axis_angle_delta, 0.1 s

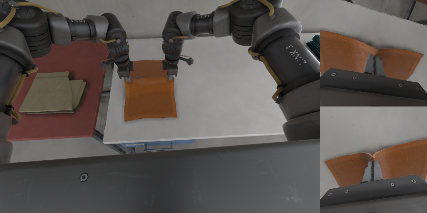R 595 -97 877, 3 0 -100, -100 2 -3, 4. L 600 133 876, 3 0 -100, 100 -2 3, 4. Base. Camera 115 -5 1444, 47 -4 -88, -7 -100 0

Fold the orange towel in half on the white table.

right position: 0.9 0.3 3.0; rotation: -0.08 -1.00 0.00 1.0; gripper: 0.0
left position: 0.9 0.4 3.0; rotation: -0.08 -1.00 0.00 1.0; gripper: 0.0
